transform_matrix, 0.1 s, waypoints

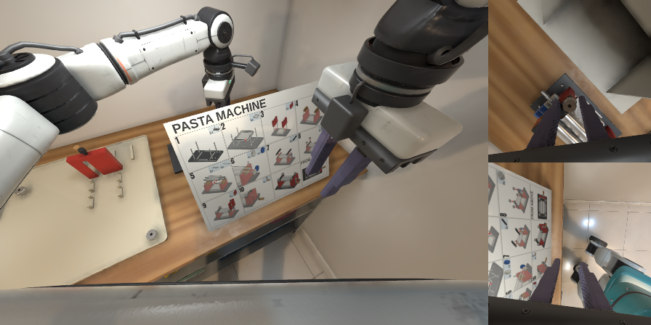R 300 -140 230, 0 0 -100, -95 -32 0, 37. L 573 51 117, 0 0 -100, -98 18 0, 36. Base. Camera 144 -1 486, 61 -1 -80, -2 -100 0
right matrix: 0.316 -0.949 0.002 0.300 -0.949 -0.316 0.001 -0.140 0.000 -0.002 -1.000 0.230; gripper: 0.037
left matrix: -0.179 -0.984 0.001 0.573 -0.984 0.179 -0.002 0.051 0.002 -0.002 -1.000 0.117; gripper: 0.036
base: 0.000 0.000 0.000

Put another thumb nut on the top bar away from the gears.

right matrix: 0.328 -0.945 -0.001 0.300 -0.945 -0.328 -0.002 -0.140 0.001 0.002 -1.000 0.230
left matrix: -0.168 -0.986 0.003 0.573 -0.986 0.168 -0.001 0.052 0.001 -0.003 -1.000 0.130
base: 0.000 0.000 -0.001
